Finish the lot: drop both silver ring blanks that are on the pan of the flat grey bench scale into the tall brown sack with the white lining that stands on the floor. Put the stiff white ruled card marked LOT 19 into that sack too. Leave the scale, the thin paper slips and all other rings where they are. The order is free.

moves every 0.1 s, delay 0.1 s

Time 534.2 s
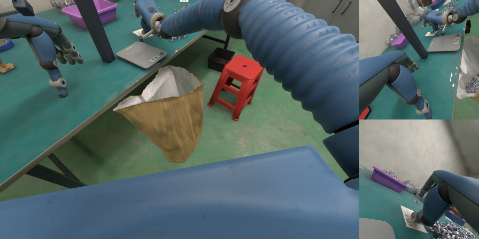C554 R444593495463564567469423556039t526531696i526623699m511570619r481565606e543534352 L407580356500600500518500402153t526517696i537333698m507332700r478331694e421434248

R488503475497494498500
R488502469496491497500t500494500
R494501463495490497500t501492501
R505501460495490497500t501491501e531478504
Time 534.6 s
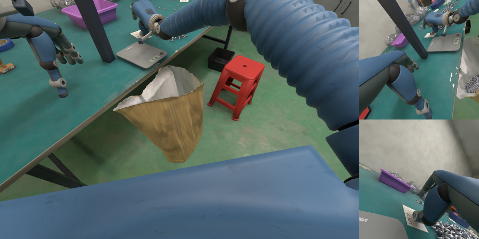C554 R441593486460567563462426555037t524533696i526623699m511570619r481565606e547527352 L407580356500600500518500402153t526517696i537333698m507332700r478331694e420435248

R520501459t502490501e541475504
R533502461496495499500t502489501
R542502464t502489500
R546503465497496499500
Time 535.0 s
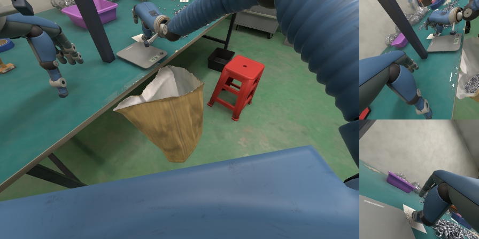C554 R450593474458568559459427555039t528531696i526623699m511570619r481565606e561515352 L407580357500600500518500402153t526517696i537333698m507332700r478331694e420435248

R547503466
R547503466
R547503466496497499500t499492501
R547503466
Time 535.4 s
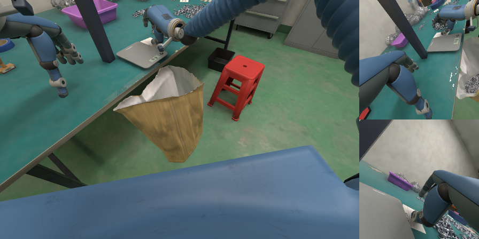C554 R465593463457569558458428554040t529530695i526623699m511570619r481565606e577506351 L406580357500600500518500402153t526517696i537333698m507332700r478331694e420435248

R548503467496497498500t498492501
R547503467
R544503468
R540503471t497492501
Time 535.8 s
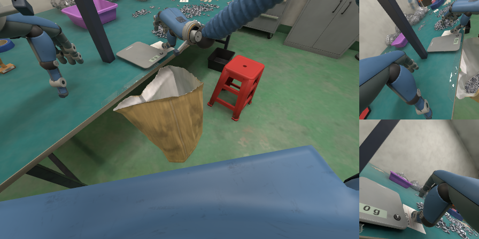C554 R481593452457570556456429555040t528530695i526623699m511570619r481565606e592500347 L406580357500600500518500402153t526517696i537333698m507332700r478331694e420435249

R533503476498498499500
R525501482
R515495488e518499495
R507488493
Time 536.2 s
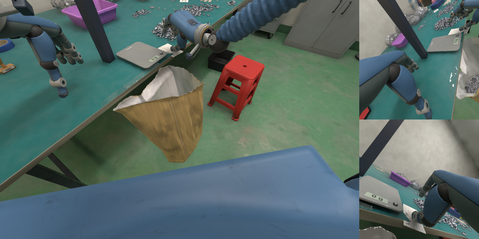C554 R490593446456571555456430555040t527530695i526623699m511570619r481565606e602497344 L406580357500600500518500402153t526517696i537333698m507332700r478331694e419435249

R502481497
R500479498
R499483498t501502501
Rt501504501
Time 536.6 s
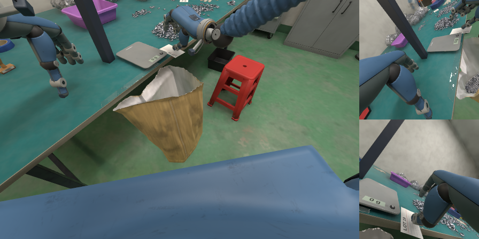C554 R491588445457572555455430556047t526523696i526623699m511570619r481565606e604494341 L406580357500600500518500402153t526517696i537333698m507332700r478331694e420435249

R500496499
hold
hold
hold
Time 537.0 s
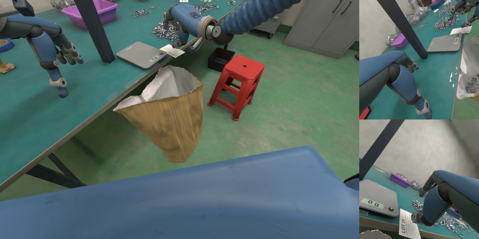C554 R491587445457572554455430556043t526527697i526623699m511570619r481565606e604493341 L406580357500600500518500402153t526517696i537333698m507332700r478331694e420435249

hold
hold
R498498499
hold
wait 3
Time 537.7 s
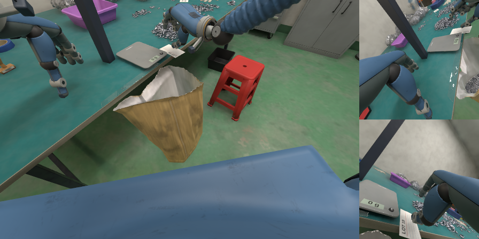C554 R491587445457572554455430556043t526527697i526623699m511570619r481565606e603493341 L406580357500600500518500402153t526517696i537333698m507332700r478331694e420435249

R508502492t502504495i503492485
R517507484t502509488i504489480
R529513475501499501500t502510480i503493484
R535516471502499502500t501505486i501498494
R537521470502498502500t500502492
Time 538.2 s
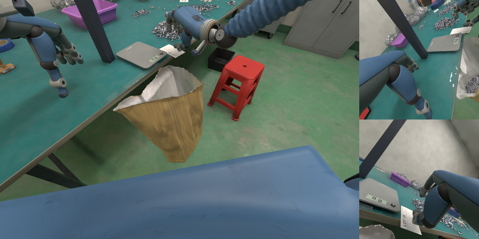C554 R497590440456571555455430555026t529538681i530612679m511570619r481565606e611494339 L406580357500600500518500402153t526517696i537333698m507332700r478331694e420435249

R534525472t500501501i500497499m500500499r500500499
R524531480t500500499i500500499m500500501r500499500
R512535489t500501501i500498500m500500499e508530509
R500533499t501501498i500501501m500500501
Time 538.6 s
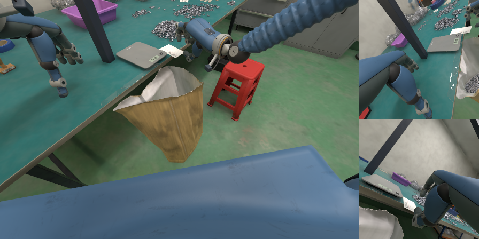C554 R507599432454569556455428553025t529538677i531610678m511570619r481564606e620502339 L406580357500600500518500402153t526517696i537333698m507332700r478331694e419435249

R491526507
R486514512t500500498 L499499499
R483505515500500500500i500501500
R482499515
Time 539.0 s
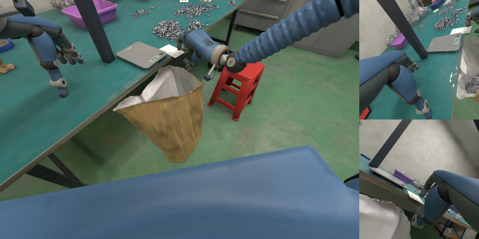C554 R504608434454570555455428553025t530539676i531611679m511570620r481564606e615508343 L406580357500600500518500402153t526517696i537333698m507332700r478331694e420435249

R483498514
R489498509
hold
R498497500
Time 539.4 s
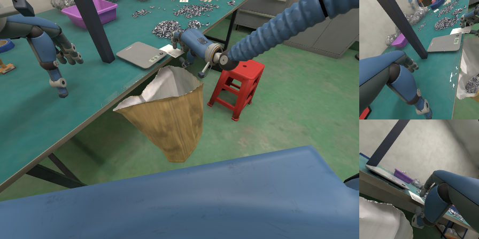C554 R499608439454570555455428553025t529539676i531611679m511570620r481564606e611508345 L406580357500600500518500402153t526517696i537333698m507332700r478331694e420435249

hold
hold
hold
R498498501t500504501i500494500
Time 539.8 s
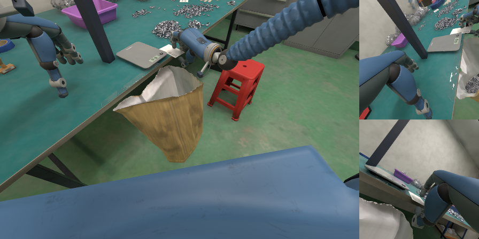C554 R499608439454570555455428553025t529539676i531611679m511570620r481564606e611508345 L406580357500600500518500402153t526517696i537333698m507332700r478331694e420435249

R497497503
Rt500504500i501494500
R498497501t500506500i501494500
Ri501494500
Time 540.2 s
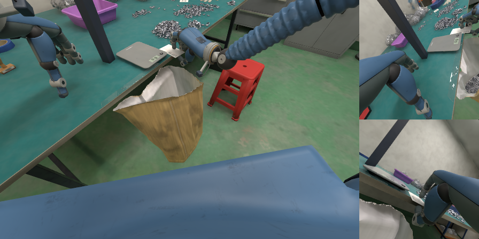C554 R498608440454570555455428553016t529544676i531604679m511570620r481564606e610508345 L406580357500600500518500402153t526517696i537333698m507332700r478331694e420435249

Ri500494500
Rt500502500i500494500
Rt500502500i501494500
Rt500503500i501494500
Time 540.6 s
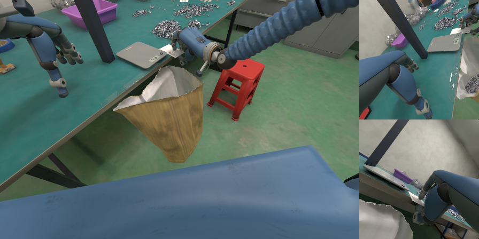C554 R498607440454570555455428553008t530549676i532596679m511570620r481564606e610508345 L406580357500600500518500402153t526517696i537333698m507332700r478331694e420435249

Rt500504500i501494500
Rt500505500i501494500
Rt500505499i500498499
Rt500501499i500498499
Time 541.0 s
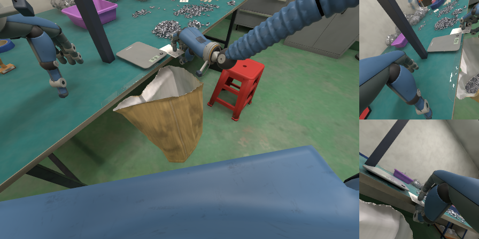C554 R498607440454569555455428553002t529553677i533592679m511570620r481564606e610508345 L406580357500600500518500402153t526517696i537333698m507332700r478331694e420435249

Rt500502498i500496497m500500497r500501498
Rt501504498i501493497m500499495r500500495
Rt501505498m500499495
Rt501507498i501494498m500500495r500500495
Rm500500495r500501495
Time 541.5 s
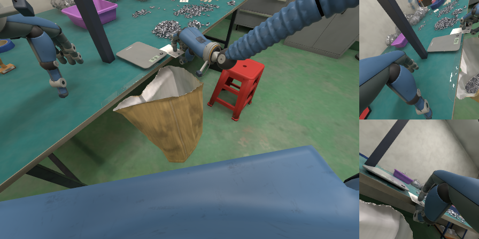C554 R498607440454569556456428553001t530552676i533589678m511569615r481564602e610508345 L406580357500600500518500402153t526517696i537333698m507332700r478331694e420435249

Rm500500495r500501495
Rm500500495r500501496
Rm500500495r500501496
Rm500500495r500501496
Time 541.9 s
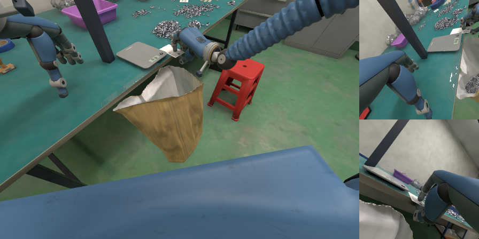C554 R498607440454569556456428553001t530553676i533589678m511569608r481566595e610509345 L406580357500600500518500402153t526517696i537333698m507332700r478331694e420435249

R500498499m500501496r500501496
R500496499
R500494499m500502497r500502498
R500492499
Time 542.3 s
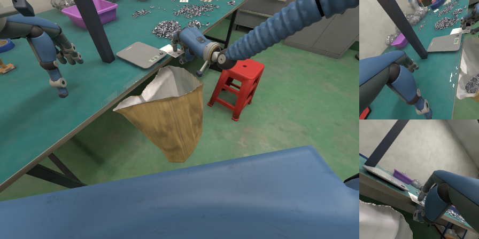C554 R498607440454569556456428553001t530553676i533589678m511570603r481567591e610508345 L406580357500600500518500402153t526517696i537333698m507332700r478331694e420435249

R500491499
R500490499
R499487499
R500483499t500506498i501494499
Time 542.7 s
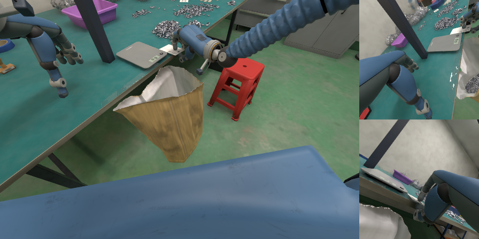C554 R498604440454569556455428553000t530555676i533588678m511572601r481569590e611506344 L406580357500600500518500402153t526517696i537333698m507332700r478331694e420435249

R501475497
R504466495
R507458491t500505498i501494498
R508451488499500499500t500505499
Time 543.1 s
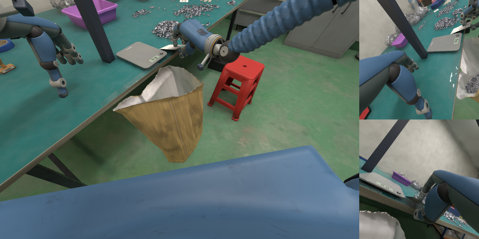C554 R499596439454569556456428553000t530559675i534585678m511572601r481569590e613499340 L406580357500600500518500402153t526517696i537333698m507332700r478331694e420435249

R507455480495500496500
R503464470490499492500t500504499i500496499
R499477462486499488500
R497487457484500486500i501495498
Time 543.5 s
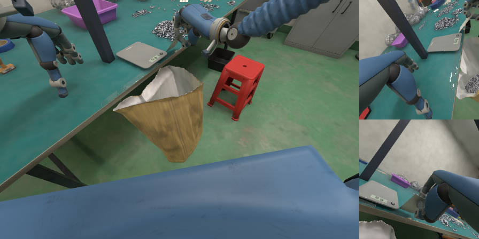C554 R501583432457575551452434557000t530561674i534583678m511572601r481569590e614482330 L406580357500600500518500402153t526517696i537333698m507332700r478331694e419435249

R496492456484500485500t501504499
R496495456483500485500
R496496457483500484500t501505499i501495498
R496496456482500484500
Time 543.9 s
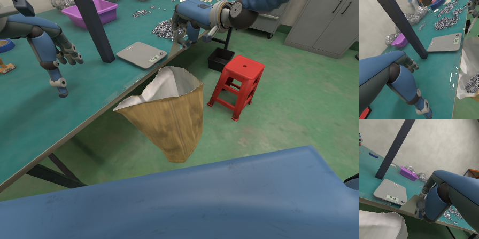C554 R501582417470588535443453568000t530561675i534582678m511572601r481569590e602463319 L406580357500600500518500402153t526517696i537333698m507332700r478331694e420435249

R496496456483500484500
R496496457483500484500
R496503459484500485500
R496515464485500487500
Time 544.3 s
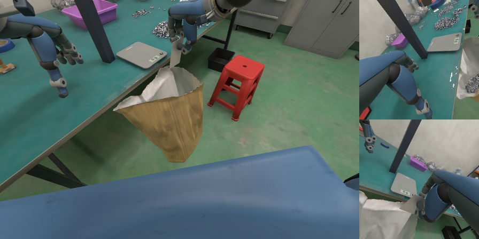C554 R501582401486598517437478574000t530561675i534582679m511572601r481569590e586449307 L406580357500600500518500402153t526517696i537333698m507332700r478331694e420435249

R497529472489500490500
R498539483493500494500
R500544492
R501546496
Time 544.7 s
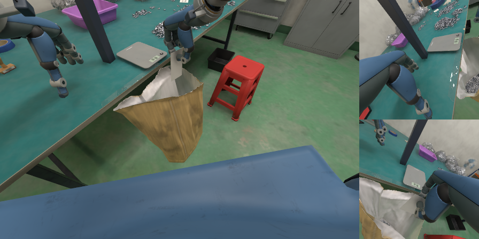C554 R501592392497600505436494576000t530561675i534582679m511572601r481569590e575450309 L406580357500600500518500402153t526517696i537333698m507332700r478331694e420435250

R501543498
R501538498
R500528499 L501498499
hold
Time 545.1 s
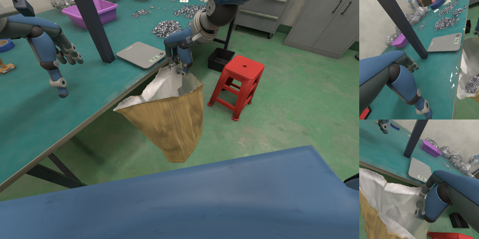C554 R501606392497600504435495576000t530561675i534582679m511572601r481569590e572456317 L406580357500600500518500402153t526517696i537333698m507332700r478331694e420435249

hold
R501499499
hold
hold
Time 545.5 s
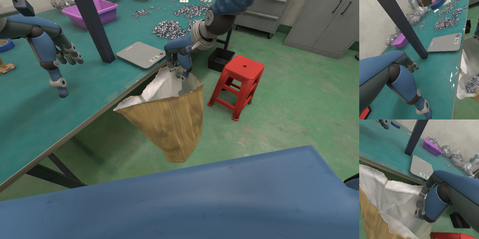C554 R500609392497600504435495576000t530561675i534582679m511572601r481569590e571457318 L406580357500600500518500402153t526517696i537333698m507332700r478331694e420435249

hold
hold
R501499500
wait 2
Rt501502499i501497498
Rt501500500i500499500
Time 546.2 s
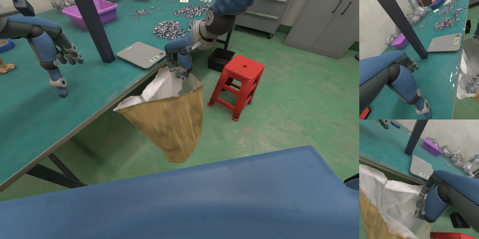C554 R501609392497600504436495576000t530561675i534582679m511572601r481569590e571457318 L406580357500600500518500402153t526517696i537333698m507332700r478331694e420435249

Rt500498500i500501500
Rt500497500i500503500
Rt500496500i500504500
Rt500492500i498512500m500499505r500498504
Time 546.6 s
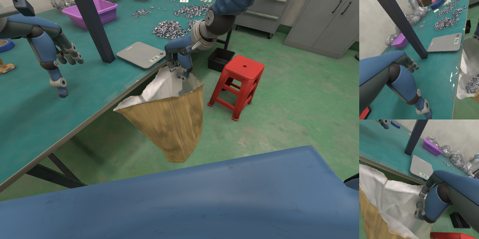C554 R501609392497600504436495576000t530559675i534585679m511572601r481569590e571457318 L406580357500600500518500402153t526517696i537333698m507332700r478331694e420435249

Rt500485501i497518500m500498511r500497509
Rt500489501i498515500m500498512r501496510
Rt500496501i499508500m500500510r500499509
Rt500501500m500501507r500500507
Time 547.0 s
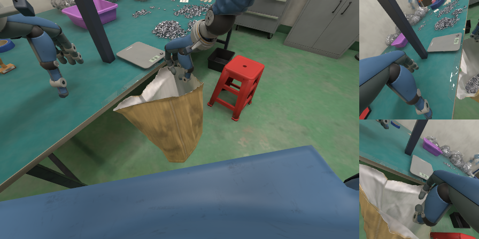C554 R501609392497600504436495576015t530545676i532603679m511569613r482565600e571457318 L406580357500600500518500402153t526517696i537333698m507332700r478331694e420435249

Rm500501505r500500505
hold
hold
hold
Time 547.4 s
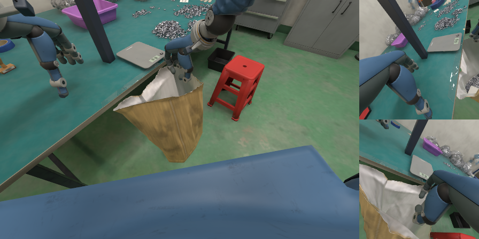C554 R501609392497600504436495576014t530547676i531604679m511570619r482564606e571457318 L406580357500600500518500402153t526517696i537333698m507332700r478331694e420435249

hold
hold
R501488499t500491500i499508500
R501476499t499488508i496516514
R501462499t498486517i495517519
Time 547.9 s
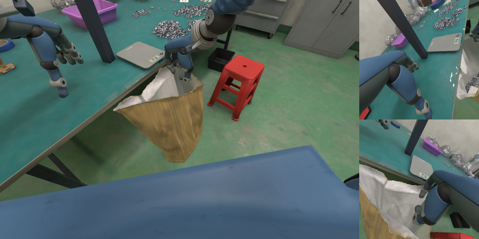C554 R501606392497600504436494576026t530539678i530613684m511570619r482564606e572456316 L406580357500600500518500402153t526517696i537333698m507332700r478331694e420435249

R500454499t497487518
R500450499t498491512
R500448500t499497504
R500448500t500499500
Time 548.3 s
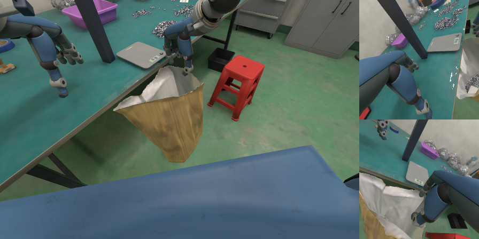C554 R501591392497600504436494576044t527526697i526623698m511570619r482564606e575449307 L406580357500600500518500402153t526517696i537333698m507332700r478331694e420435249

R500450500
R500457499t500502499
R501467499t500501500
R501479499
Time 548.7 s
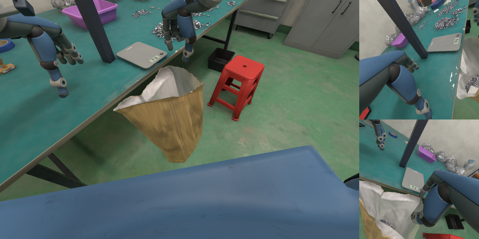C554 R501576392497600504436495576043t527528696i526623698m511570619r482564606e578444299 L406580357500600500518500402153t526517696i537333698m507332700r478331694e420435249

hold
Rt500499500
hold
hold
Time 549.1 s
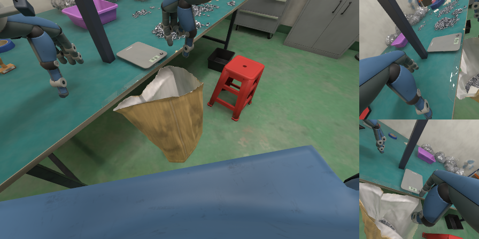C554 R501574392497600504436495576044t527527696i526623698m511570619r482564606e579443297 L406580357500600500518500402153t526517696i537333698m507332700r478331694e420435249

hold
hold
hold
hold
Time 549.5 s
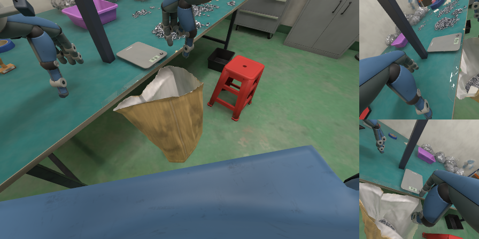C554 R501574392497600504436495576044t527527696i526623698m511570619r482564606e579443297 L406580357500600500518500402153t526517696i537333698m507332700r478331694e420435249

hold
hold
hold
hold
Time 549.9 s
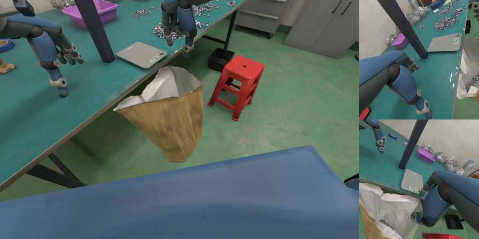C554 R501574392497600504436495576044t527527696i526623698m511570619r482564606e579443297 L406580357500600500518500402153t526517696i537333698m507332700r478331694e420435249

done
